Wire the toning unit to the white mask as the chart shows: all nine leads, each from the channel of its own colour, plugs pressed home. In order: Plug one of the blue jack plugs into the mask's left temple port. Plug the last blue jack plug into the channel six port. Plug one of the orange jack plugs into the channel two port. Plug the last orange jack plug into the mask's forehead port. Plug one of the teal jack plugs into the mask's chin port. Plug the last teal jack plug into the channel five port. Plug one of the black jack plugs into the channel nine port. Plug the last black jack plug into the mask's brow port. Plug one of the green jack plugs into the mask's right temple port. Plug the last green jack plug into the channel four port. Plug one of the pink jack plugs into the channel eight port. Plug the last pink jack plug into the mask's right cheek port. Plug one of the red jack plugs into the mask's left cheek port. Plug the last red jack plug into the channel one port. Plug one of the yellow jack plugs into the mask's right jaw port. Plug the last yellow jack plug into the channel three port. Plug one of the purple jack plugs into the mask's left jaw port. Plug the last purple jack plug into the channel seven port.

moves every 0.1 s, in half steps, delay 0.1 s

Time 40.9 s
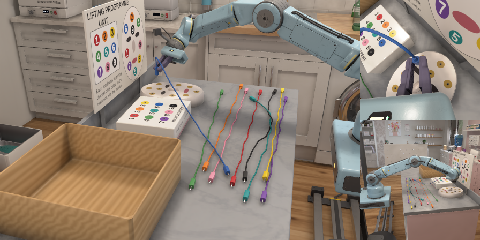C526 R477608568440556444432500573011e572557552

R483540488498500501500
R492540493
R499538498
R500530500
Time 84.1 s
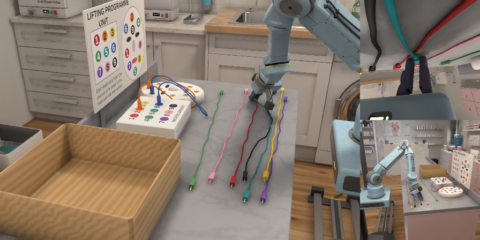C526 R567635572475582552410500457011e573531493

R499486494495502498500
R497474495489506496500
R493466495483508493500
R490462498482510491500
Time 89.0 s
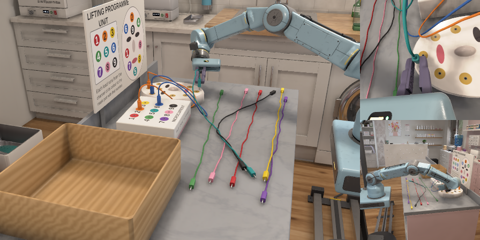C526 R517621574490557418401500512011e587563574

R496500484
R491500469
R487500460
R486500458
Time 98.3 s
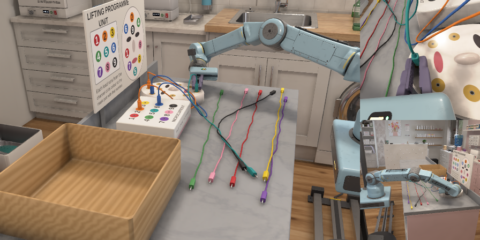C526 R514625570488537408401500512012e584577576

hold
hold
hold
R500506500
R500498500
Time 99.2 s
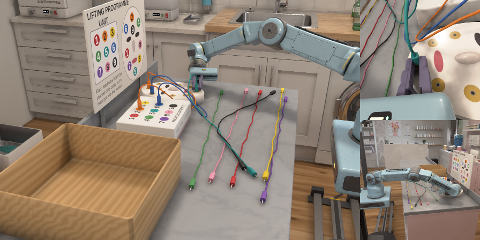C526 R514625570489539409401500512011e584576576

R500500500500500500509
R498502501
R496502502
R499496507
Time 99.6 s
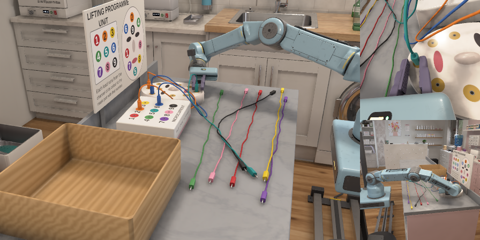C526 R514625570489539409401500512020e584576575

R502490513
R501488515
R502484517
R503472521
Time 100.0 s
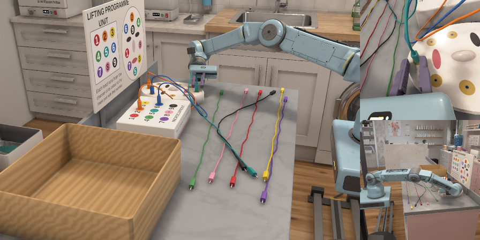C526 R514623573489539409401500512020e584578576

R508458521
R513448496
R519440466501496502500e529418499
R523446442507484501500
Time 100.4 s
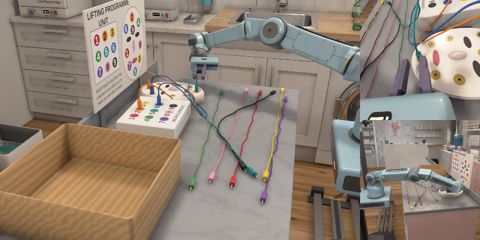C526 R516613574489539409401500512020e587568576

R521458429515468499500
R520468419524452499500
R519474417528444502500
R520476414529440505500
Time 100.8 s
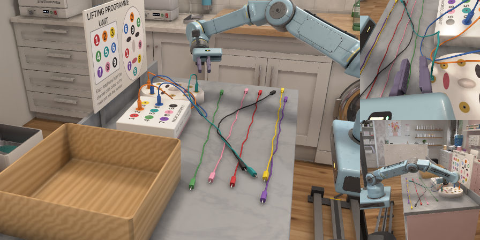C526 R521605558513551415401499485020e585554567

R521478416529438510500
R523480415527438514500
R523482415525440514500
R523484415524438517500
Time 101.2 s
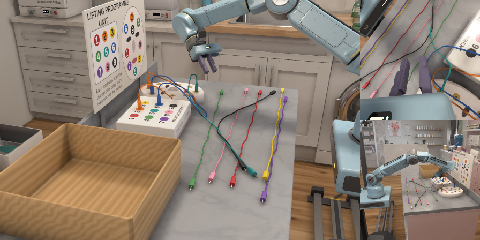C526 R526600540541569440418499443020e581541552

R521486416521440521500
R523488415519440524500e515440439
R524488417515440526500
R524490419513440527500
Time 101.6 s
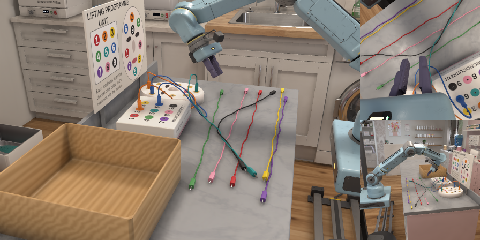C526 R531597522548583473452499412020e584528538

R524492417511440526500
R524494417507440528500
R522496418502440530500
R524498421499442530500e535464472
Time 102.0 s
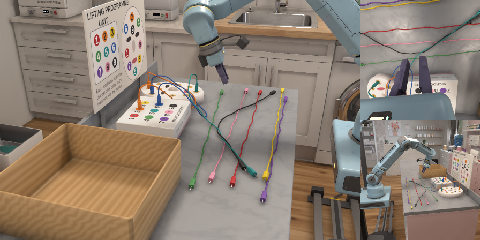C526 R536596503536593499497500400020e591517527

R523500420496442529500
R522504418492440529500
R523506420489440528500
R522512422486440527500
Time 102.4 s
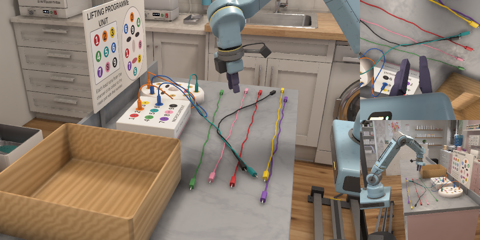C526 R541596486514599505541499409020e598511522

R522516422483442524500
R519522426479442521500e502502513
R519530430478442520500e488512521
R517544436475440517500
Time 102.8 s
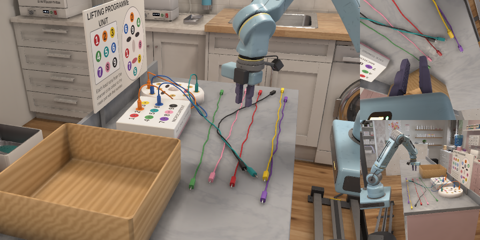C526 R546600469495600494577500436020e599511523

R514554442473442513500
R511566454472442512500
R509572464470440508500
R505570478469440504500
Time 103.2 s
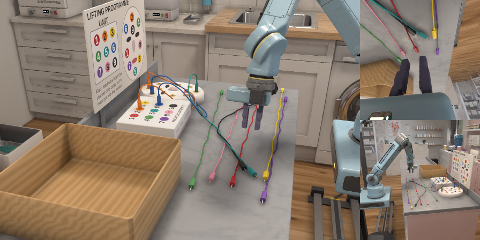C526 R549613457493596472597500477020e587522532

R499566489469442500500
R498556496470442497500
R496544502473446495500
R499528503479460495500e464608549
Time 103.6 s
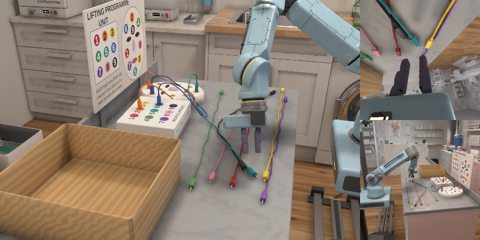C526 R549625454510587451598500521020e574548548

R499518503487472495500
R498510501492486497500
R500504500497496499500
hold
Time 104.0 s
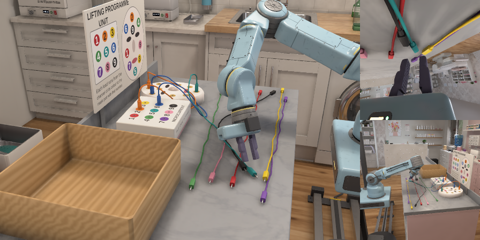C526 R549628454522582446593500538020e571559552

R500500500
hold
hold
R502510490500502500500
R505518482500504500500
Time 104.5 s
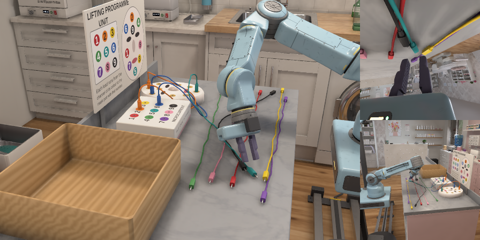C526 R549629454521582447593500537020e570559551

R505522482500504500500
R502520490500504500500
R502520495500504500500
R502518499
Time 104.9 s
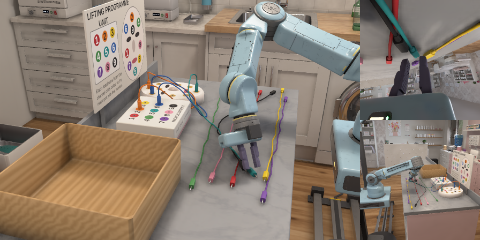C526 R550633451520582446594500535020e568560549

R500514500
R498510501
R496504502
R496500504500500500480
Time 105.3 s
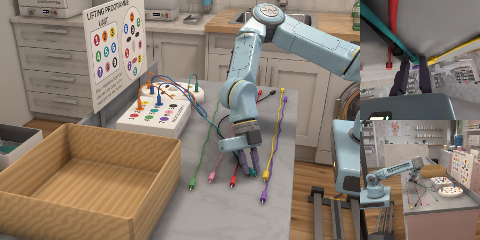C526 R550636451520582446594500534020e568561548

R497500504
hold
hold
R500498500
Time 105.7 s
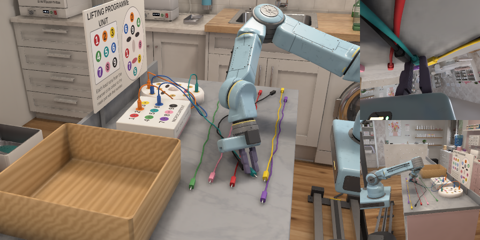C526 R549636452520582446594500534012e568561549

R500490500503500501500
R498474501505500502500
R496450504513502505500
R487428511524502508500
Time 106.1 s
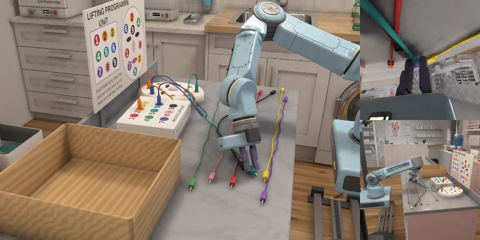C526 R549632452519584448594500534012e570554547

R467418528532502511500
R443416544537504511500e538414459
R431422554538504513500e532428457
R428426558539502512500e527436451
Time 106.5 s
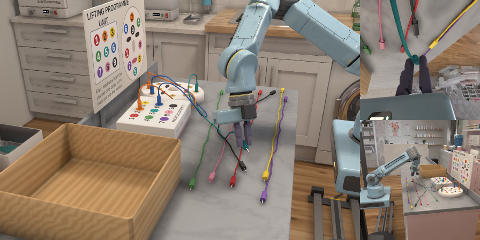C526 R540615459510595470595500531012e577535538

R424432562541502511500e521446443
R418440565542504513500e513460440
R414444569543504514500e503472438
R414452569545502514500e494486438
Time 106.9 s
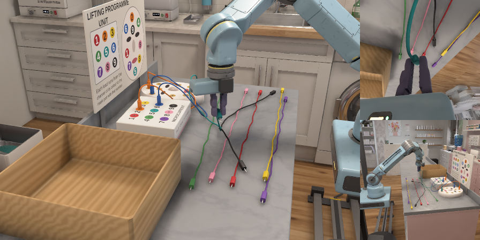C526 R523600473501600499596500529012e580526526

R411458573546502513500
R411464573546502513500
R409470574548502512500
R409478574549502514500
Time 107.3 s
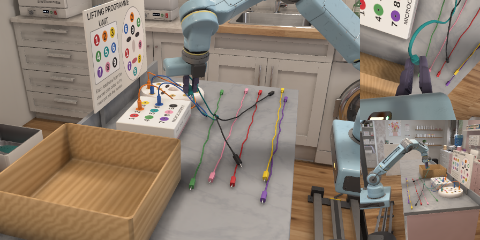C526 R504591488492595532596499527012e576528512

R415484567551502513500
R430490557551502513500
R446506545551502513500e468544453
R466522535548502512500
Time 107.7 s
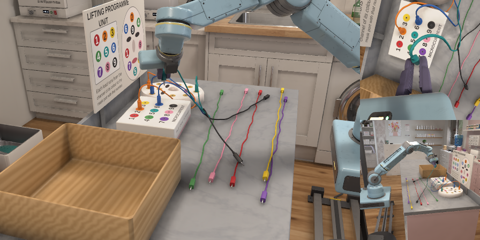C526 R488588502485576563597499524012e569536501

R482526522538502508500
R491520509525500505500
R498512505
hold
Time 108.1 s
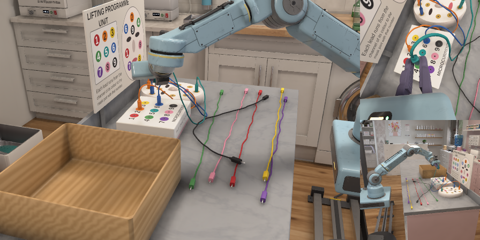C526 R484592506482558579597499523012e566540496

hold
hold
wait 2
R500502500
hold
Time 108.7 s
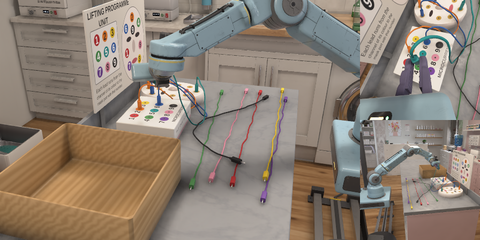C526 R484593506482558579597499523012e566540496

R500502500
hold
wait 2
R495500521
R488502544
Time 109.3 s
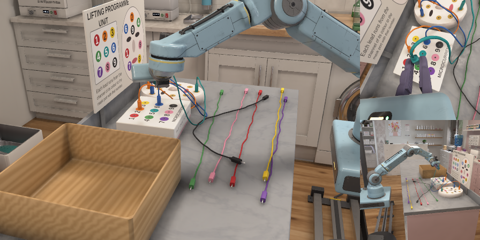C526 R484593506482558579597499523012e566540497

R486506554
R488512548
R494526532
R495544518503500501500
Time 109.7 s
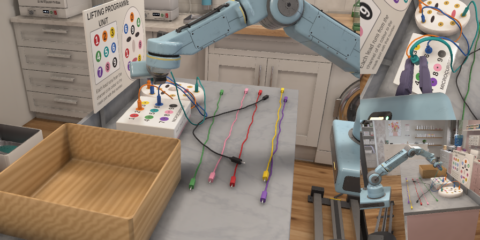C526 R482595517482558579597499523012e565542502

R498558505e486526512
R500566500
R501566502
R502558499
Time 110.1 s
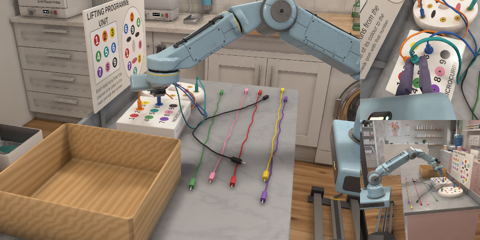C526 R481608518482557580597499523012e561548504

R502542499
R500528500
R500516500
R500512500
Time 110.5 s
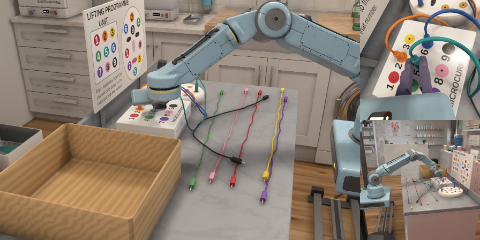C526 R482617518482557580597499523012e560552503

R500510500
R500512500
R500512500
hold
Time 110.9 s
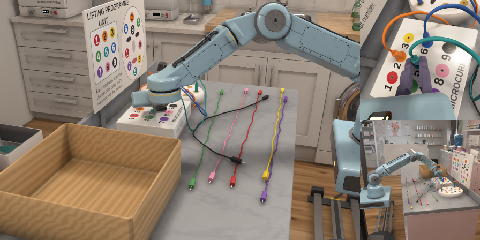C526 R482617518482556580597499523012e560552503

hold
hold
R497512499
R497518499
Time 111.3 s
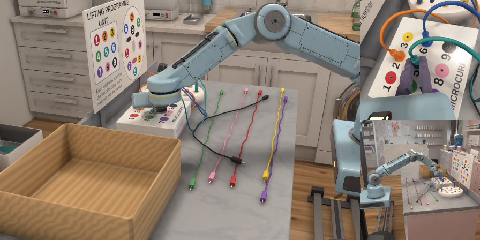C526 R482618518482557580597499523012e559553503

R497518499
R497520499
R497526499
R497530499
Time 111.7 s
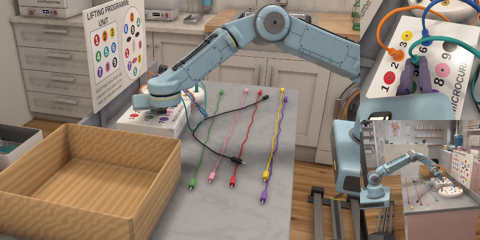C526 R482620518482556581597499522012e559554503

hold
R497526499
hold
hold
R497512499
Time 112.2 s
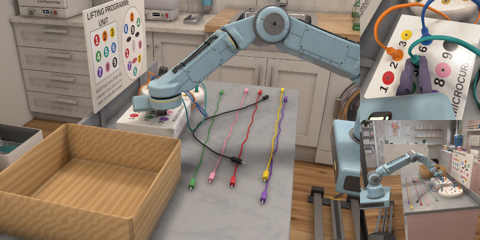C526 R482620518481556581597500522012e559554503

R499500498e504496512
R499496498
hold
hold
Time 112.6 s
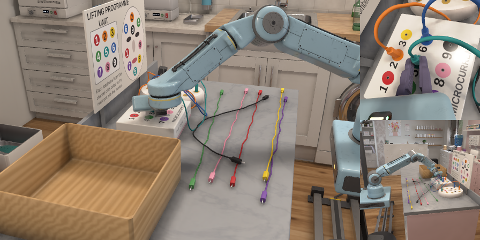C526 R482620518482557580597499523012e559554504

R499498498498500501510
R502500499498500501508
hold
R504500498
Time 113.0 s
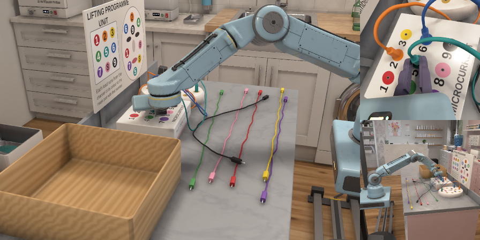C526 R482620518482558580597499523020e559553504

R504496494
R505490488
R505484482497498499500
R506478477489494496500
